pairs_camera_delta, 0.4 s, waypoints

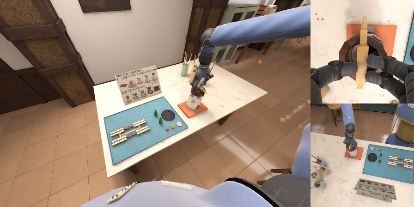R 353 -135 830, 16 62 77, -88 43 -17, 12, tips 0 -19 159, 15 16 160, -15 16 160. Base. Head -3 47. Camera 777, -1 -68 -74

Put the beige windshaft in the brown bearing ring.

position x=+4 y=+0 z=+4 rotation rx=+0.4 ry=+0.3 rz=-0.4 grip=-12 thumb thumb_x=+0 thumb_y=+8 thumb_z=-4 index index_x=+0 index_y=-6 index_z=-3 middle middle_x=+0 middle_y=-6 middle_z=-3 | base forward=+0 left=+0 turn_left=+0.0 | head pan=+0.2 tilt=+0.0
